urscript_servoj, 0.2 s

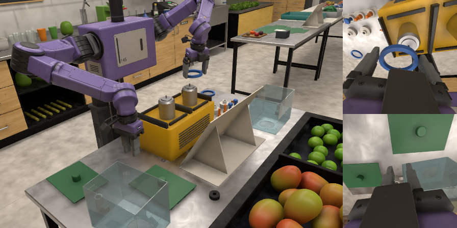R joints 119 68 43 107 -62 -80 -38, 466 -355 166, 0 1 -100, 100 9 0, 30. L joints 131 32 54 112 -24 -95 67, 403 124 308, -19 9 -98, -39 -92 -1, 91. Torso joints 786. Base. Camera 1118 -883 718, -58 68 -45, 77 64 -4
servoj([2.0722, 1.1841, 0.7499, 1.8759, -1.0900, -1.3968, -0.6699]) # right
rq_move(174) # right
servoj([2.2951, 0.5572, 0.9473, 1.9490, -0.4201, -1.6519, 1.1671]) # left
rq_move(7) # left
set_torso([0.786])
set_base([0.000, 0.000, 0.0000])

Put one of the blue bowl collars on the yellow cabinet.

servoj([2.0713, 1.1829, 0.7502, 1.8759, -1.0902, -1.3955, -0.6694]) # right
servoj([2.2416, 0.4815, 0.9682, 1.9128, -0.4453, -1.5954, 1.1801]) # left
rq_move(34) # left
set_base([0.000, 0.000, 0.0005])
